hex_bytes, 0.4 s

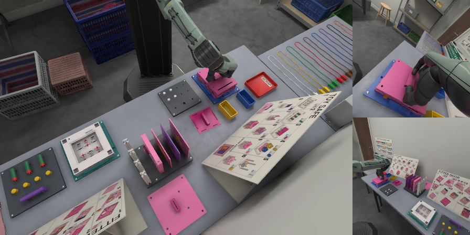R 199 715 569, -1 100 3, 84 -1 53, 23, tips 22 27 129, 23 84 131, 8 54 76, -13 52 67. Base. Camera 770, 1 89 45, 100 -1 0

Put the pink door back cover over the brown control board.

7EE7F984C800800800EFE800800800800800800800800800800800800800800800
